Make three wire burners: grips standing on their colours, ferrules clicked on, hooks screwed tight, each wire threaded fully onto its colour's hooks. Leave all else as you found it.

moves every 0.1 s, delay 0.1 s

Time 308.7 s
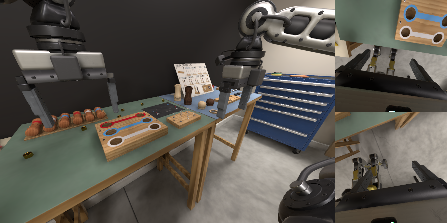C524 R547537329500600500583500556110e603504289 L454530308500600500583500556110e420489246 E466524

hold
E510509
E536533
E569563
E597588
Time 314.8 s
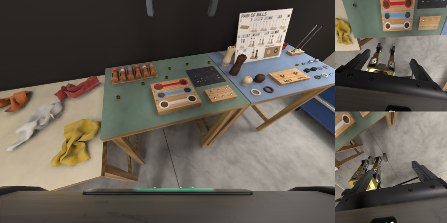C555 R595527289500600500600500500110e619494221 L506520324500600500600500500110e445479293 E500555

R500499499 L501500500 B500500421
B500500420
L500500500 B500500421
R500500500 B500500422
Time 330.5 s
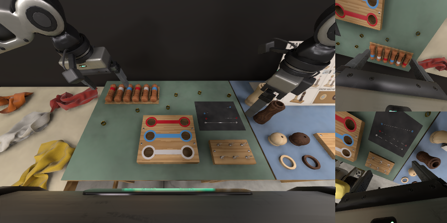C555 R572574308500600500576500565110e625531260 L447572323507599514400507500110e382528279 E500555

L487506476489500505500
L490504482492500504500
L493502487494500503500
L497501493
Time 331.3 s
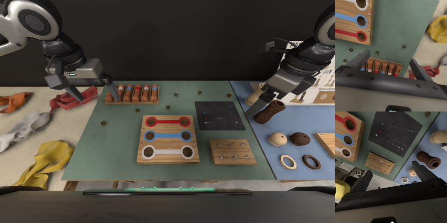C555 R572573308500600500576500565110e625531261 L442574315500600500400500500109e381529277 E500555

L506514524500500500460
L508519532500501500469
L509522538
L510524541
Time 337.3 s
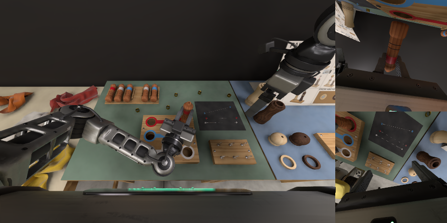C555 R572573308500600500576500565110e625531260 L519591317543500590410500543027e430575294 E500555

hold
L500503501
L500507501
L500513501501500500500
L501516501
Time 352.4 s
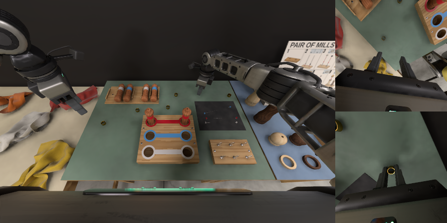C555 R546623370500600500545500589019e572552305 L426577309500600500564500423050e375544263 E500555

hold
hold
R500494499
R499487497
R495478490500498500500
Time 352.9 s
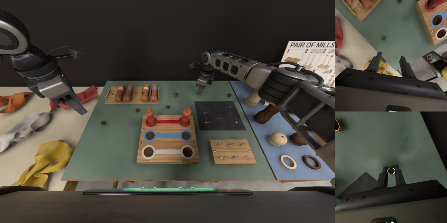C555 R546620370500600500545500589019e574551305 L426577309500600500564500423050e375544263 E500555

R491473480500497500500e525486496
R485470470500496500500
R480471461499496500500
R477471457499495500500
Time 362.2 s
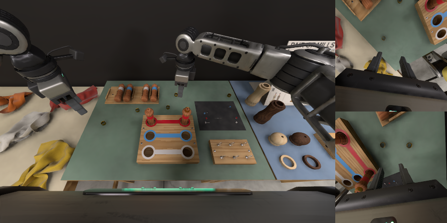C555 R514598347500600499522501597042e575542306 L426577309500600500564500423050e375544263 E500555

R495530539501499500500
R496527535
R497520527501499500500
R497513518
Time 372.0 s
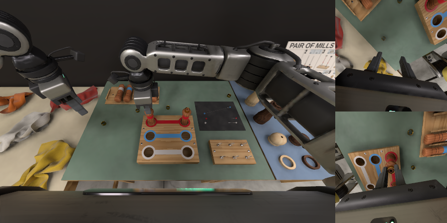C555 R480591316500600500490500600019e552541310 L426578309500600500564500423050e375544263 E500555

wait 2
R500503499500499500500
R500506499
R500505499
R500502499499500500510
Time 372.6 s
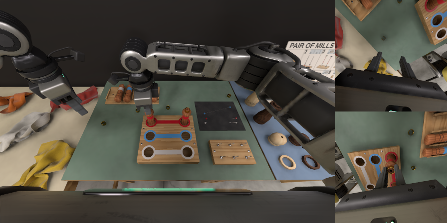C555 R480592316500600501490499599019e552542309 L426578309500600500564500423050e375544263 E500555

hold
hold
hold
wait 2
R500495501
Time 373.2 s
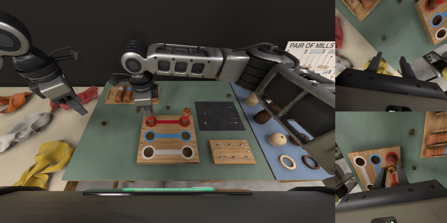C555 R480593315500600500490500599029e552542309 L426578309500600500564500423050e375544263 E500555

R500490501
R500484500
R500481500
R499482500
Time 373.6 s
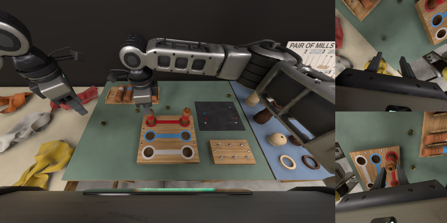C555 R480588316500600500490500599029e552539310 L426578309500600500564500423050e375544263 E500555

R500486500
R500492500
hold
hold
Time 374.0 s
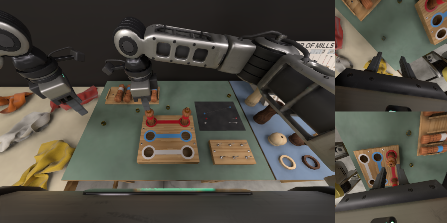C555 R480583316500600500490500599029e552537310 L426578309500600500564500423050e375544263 E500555

hold
B495500500
B483500500
B468500500
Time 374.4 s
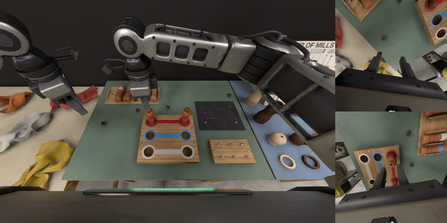C555 R480583315500600499490501599029e551537309 L426578309500600500564500423050e375544262 E500555

R500499497501500500500 B457500500
B455500500
B463500500
B480500500
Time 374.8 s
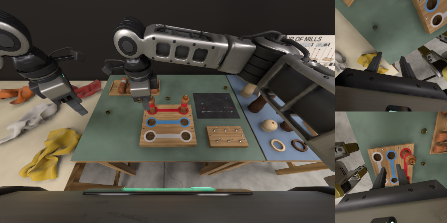C555 R480583316500600500490500599029e551537311 L426578309500600500564500423050e375544263 E500555

hold
hold
hold
hold
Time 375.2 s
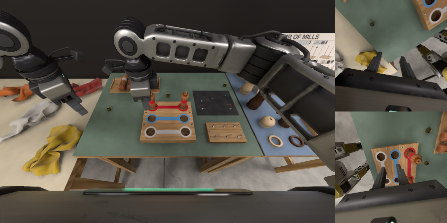C555 R480583316500600500490500599029e552537310 L426578309500600500564500423050e375544262 E500555

hold
hold
hold
hold
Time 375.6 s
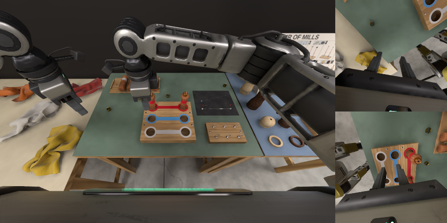C555 R480583316500600500490500599029e551537310 L426578309500600500564500423050e375544263 E500555

R508502499500500500495 L508501502502500498500
R517504499 L518503505504500495500
R531507499 L533506509508499492500
R542509499499500500500 L545508512511498489500
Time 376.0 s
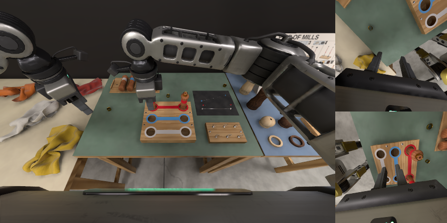C555 R485584315500600500490500599024e555538310 L431579310505600504564500424050e376545264 E500555

R550511498 L553509514512499486500
R552511498 L555508516513499485500
R553512498 L556508516514498485500
R553512498499499499500 L556508515514498485500
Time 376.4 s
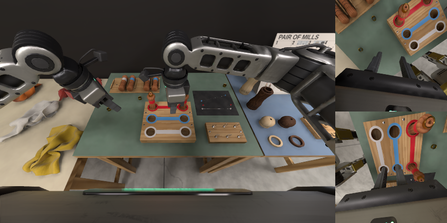C555 R509589314499600500490500599024e580542305 L457583317526593525567501425050e383556271 E500555

R554512497 L556508515514499485500
R553511497e546498473 L556508515514499485500
R553511498499500500500 L555508515514499485500
R553511498 L554510515514499485500
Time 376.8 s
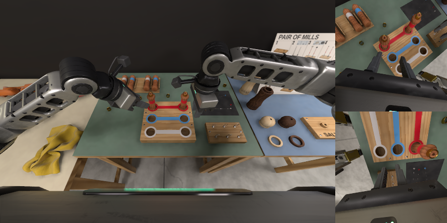C555 R532594313500600499489501599024e601542293 L481586324545578543568501427050e393568276 E500555

R553512498499500499500 L553514515513499485500
R553512497499500499500 L551517514513498486500
R553512498 L547518513512498487500
R553511498499500500500 L543518511511499488500
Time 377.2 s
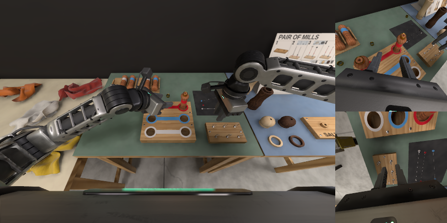C555 R555599312500600497489503599024e616541276 L503593329558558557570500429050e407583274 E500555

R551510498 L532515509509499491500
R546510498 L521511505506499494500
R535508499 L509506503
R523505499
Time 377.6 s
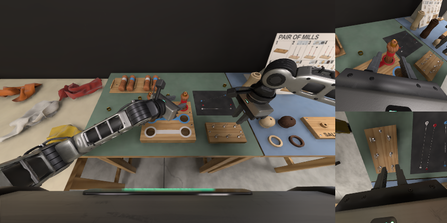C555 R574604311500600497489503599024e624538262 L513597332563547562571500429050e415590270 E500555

R511502500
hold
L500500500
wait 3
R499507500499499500500 L502502502
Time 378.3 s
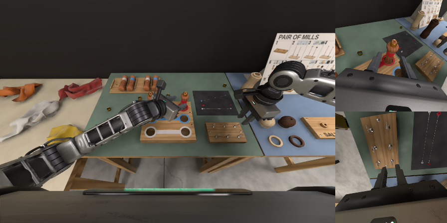C555 R577604311500600497489503599024e624538260 L513597332562547562571500429050e415590270 E500555

R499514500 L505504505
R499519500 L509506509501500500500
R500520500500499499500 L511508512
R500517500 L512510513
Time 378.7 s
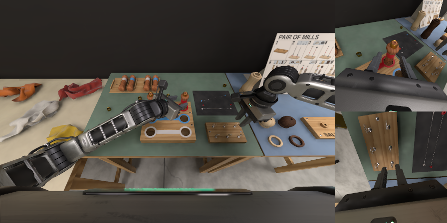C555 R577610311500600496488504599024e623540261 L516599335562547563571500429050e418590271 E500555

R499511500 L512509512
L509507509
R500501500 L505504506
L503502503
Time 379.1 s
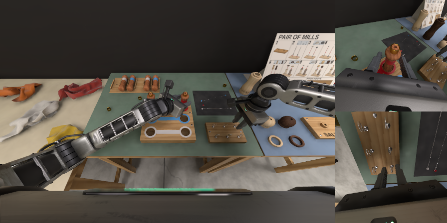C555 R576614311501600496487504599024e623541262 L520603339562547563571500429050e423591273 E500555

hold
hold
R500500500500500500476
hold
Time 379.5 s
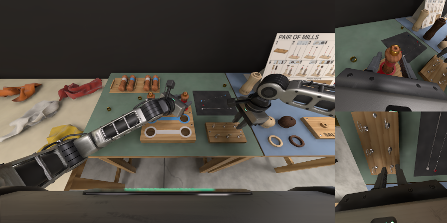C555 R576614311501600496487504599024e623541262 L521603340562547563571500429050e423591273 E500555

hold
hold
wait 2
R500497500 L499500500500500500460
R500492500500500501500 L499500500500500500460
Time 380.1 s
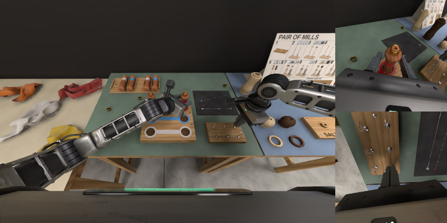C555 R576614311501600496487504599002e623541262 L521603340562547563571500429050e423591273 E500555

R500484501 L500500500500500500460
R498478502501498500500e501489501 L500500500499500500490
R489474505500491500500e498491509 L500500500499500500490
R479472510500483500500e493498518 L500500501500500500490
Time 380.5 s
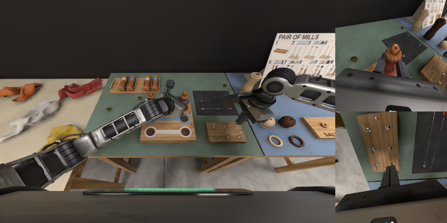C555 R576607312501600497484504599002e623538263 L520603340562547562571500429027e423591274 E500555

R467474515500474500500e486503530
R459477518500467500500e479500540 L500500500
R455479521500464500500e473499544
R454479521500463500500
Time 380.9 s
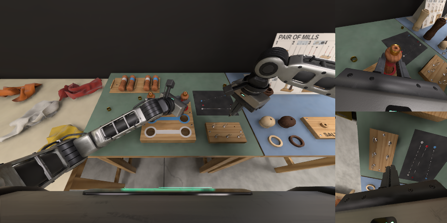C555 R561595319502600497446504584002e615538278 L520603340562547563571500429027e423590274 E500555

R453479521500463500500
R454479521500463500500
R454479521500463501500
R454479521501463501500
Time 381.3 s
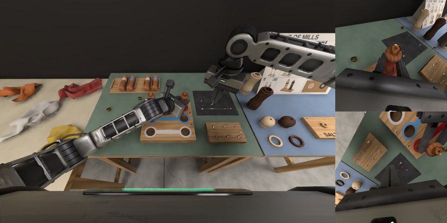C555 R541587328503600498410504543002e600536295 L520603340562547562571500429027e423591274 E500555

R455482520501464500500
R458487519500467500500
R468492514500475500500
R480497509501483501500
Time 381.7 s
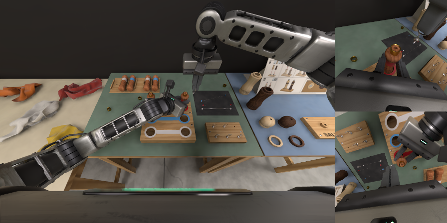C555 R523580336504600499400504494002e583533305 L520603340562547562571500429027e423591274 E500555

R491499505501491501500
R497500502
hold
hold
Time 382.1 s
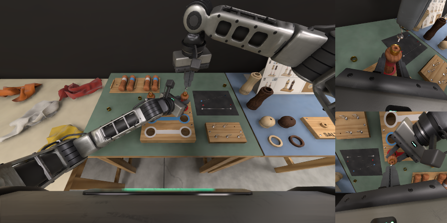C555 R519579338503600501402503482002e581533305 L520603340562547562571500429027e423591274 E500555

hold
R500503500e501496500
R500506500e498499501
R500508500500500499500
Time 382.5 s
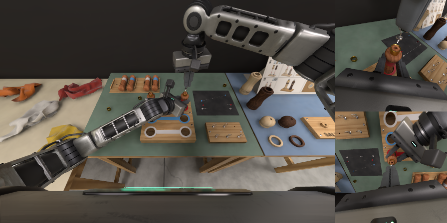C555 R519580338503600501402503483002e581533305 L520603340562547562571500429027e423591274 E500555

R500510500
R500511500
R500509500
R500507500
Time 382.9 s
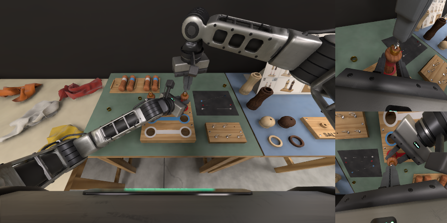C555 R519585338504600501402504483002e581535305 L520603340562547562571500429027e423591274 E500555

R500505501
hold
hold
R500503500500525500500
R500503500500550500500
